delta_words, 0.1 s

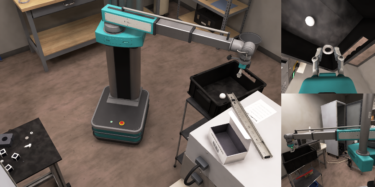R 639 1116 1308, 0 100 1, 44 -1 90, 30. Camera 1433, 0 70 71, 100 0 0

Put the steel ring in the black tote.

R down 5 close 6
